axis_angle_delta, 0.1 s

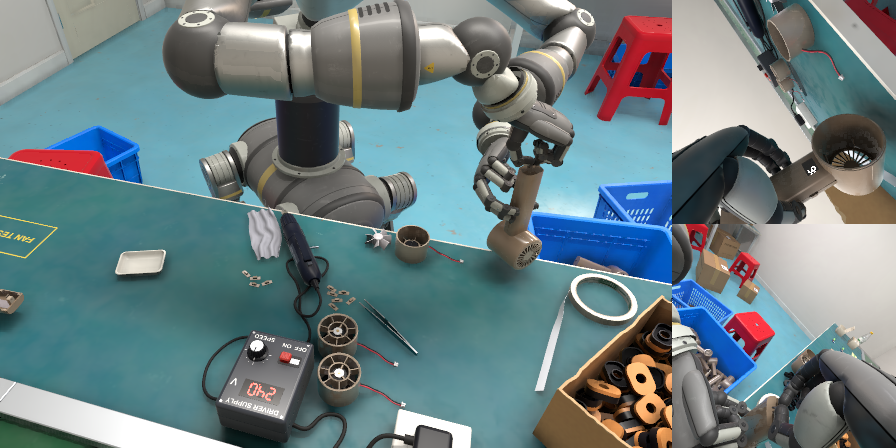R 689 12 938, 3 10 -99, 49 87 10, 0, tips 15 33 91, 16 45 92, 6 37 57, -8 35 51, -18 34 45. L 690 10 867, 98 0 -20, 0 100 0, 26, tips 11 -19 105, 20 -57 105, 5 -58 105, -8 -36 47, -18 -35 43. Camera 1040 -505 1316, -65 38 -65, 50 87 2

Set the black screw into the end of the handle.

right position: 0.0 0.0 0.2; rotation: -0.24 -0.97 -0.01 9.9; thumb: 0.0 0.2 -0.1; index: 0.1 -0.4 -0.2; middle: 0.0 0.0 -0.1; ring: 0.0 0.0 0.0; little: 0.0 0.0 0.0
left position: -0.5 0.0 0.0; rotation: 0.03 1.00 0.00 3.9; gripper: 1.2; thumb: 0.3 -2.8 -0.9; index: -0.2 1.6 -0.5; middle: 0.0 1.3 -0.5; ring: 0.0 0.1 0.0; little: 0.0 0.0 0.0
